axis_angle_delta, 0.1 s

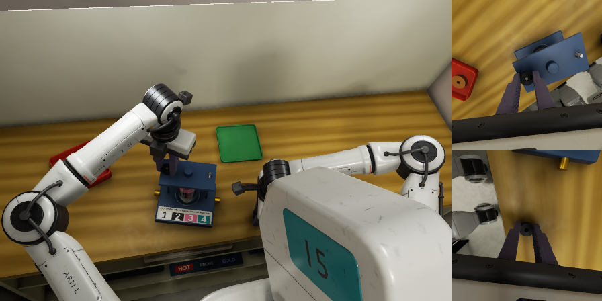R 382 -83 17, 0 -1 -100, 96 -27 0, 25. L 492 161 173, 0 0 -100, -52 -86 0, 25. Camera 43 187 990, 50 -19 -85, -19 -98 11

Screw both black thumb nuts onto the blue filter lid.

right position: 0.0 0.0 0.0; rotation: 0.07 -0.97 0.23 0.1; gripper: 0.0
left position: 0.0 0.0 0.0; rotation: 0.00 0.00 -1.00 6.0; gripper: 4.0
